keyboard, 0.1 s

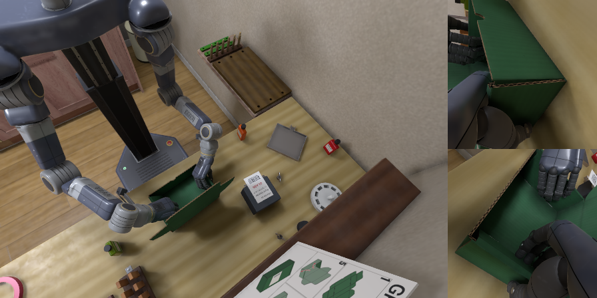R -166 904 139, -3 99 -15, 79 12 60, 31, tips 15 24 124, 21 70 125, 4 70 125, -13 70 122, -28 71 110. L 4 930 269, 44 78 -44, 76 -5 65, 5, tips 12 -38 123, 21 -58 125, 4 -59 125, -12 -59 121, -29 -57 110. Base. Camera 953, 7 90 42, 100 -7 0

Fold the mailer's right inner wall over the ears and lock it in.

R> f4 j2 x1 thumb 1 -1 1 L> x5
